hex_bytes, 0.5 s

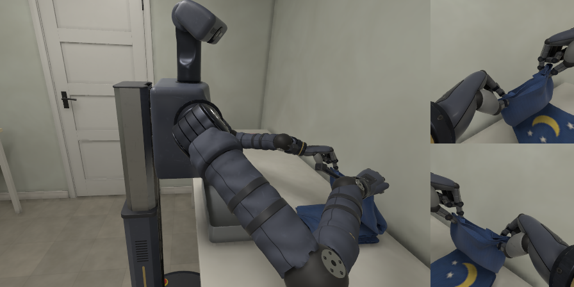R 506 385 652, 42 75 51, 73 -61 30, 0, tips 13 38 123, 16 56 125, 7 45 63, -10 43 56, -22 42 51. L 480 386 790, 57 75 -32, -79 61 2, 0, tips 15 -35 124, 17 -51 126, 6 -45 63, -10 -43 56, -22 -42 51. Base. Camera 592, 1 35 94, 100 -4 0

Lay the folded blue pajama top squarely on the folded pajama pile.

84F5AD82785B80D817FFF800800800800800800800800800800800800800800800861A4D82F7AE7FC7E2FFF800800800800800800800800800800800800800800800800800800
